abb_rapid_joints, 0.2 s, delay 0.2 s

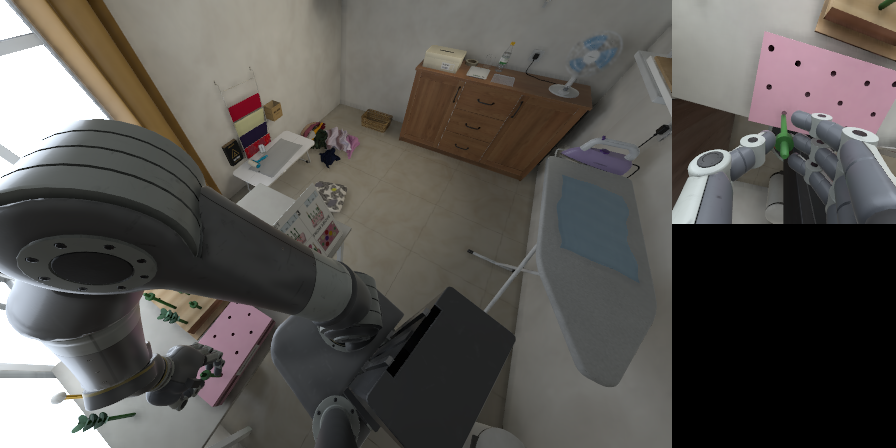R joints -48 23 14 129 -20 35 124, 252 356 963, -1 -1 -100, 47 -88 1, 20, tips 0 -22 176, 30 17 177, 0 21 178, -30 17 177. Torso joints 838. Base. Camera -9 106 1696, 41 -40 -82, -70 -71 0
MoveAbsJ [-48.5,23.2,14.4,128.7,-19.8,34.9,124.1], vmax, fine, tool0;
g_MoveTo 19.7;
Set_thumb [0.0,-22.2,175.9];
Set_index [30.3,17.1,177.5];
Set_middle [0.0,20.8,178.4];
Set_ring [-30.3,17.1,177.4];
Set_torso [837.6];
Set_base [0.0,0.0,0.0];

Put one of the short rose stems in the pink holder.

MoveAbsJ [-49.4,25.2,13.4,128.2,-20.4,33.7,125.4], vmax, fine, tool0;
g_MoveTo 5.1;
Set_thumb [0.0,-19.8,175.5];
Set_index [30.3,17.4,177.5];
Set_middle [0.0,16.1,177.1];
Set_ring [-30.3,17.4,177.5];
